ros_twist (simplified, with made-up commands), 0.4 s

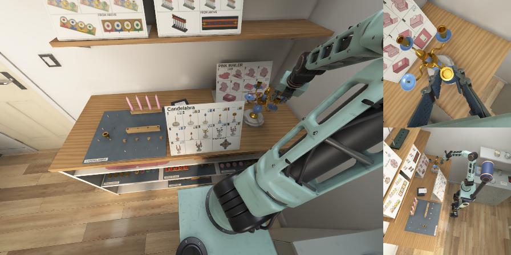R 460 -383 277, 39 -31 -86, -66 -75 -3, 29. Base. Head -7 53. Camera -6 127 716, 60 -7 -80, -11 -99 0

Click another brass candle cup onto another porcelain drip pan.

twist: {linear: {x: 0.000, y: 0.001, z: -0.046}, angular: {x: -0.02, y: 0.02, z: 0.00}}
gripper: {position: 0.019}
cmd_vel: {linear: {x: 0.000, y: 0.000}, angular: {z: 0.000}}
head: {pan: 0.00, tilt: 0.00}
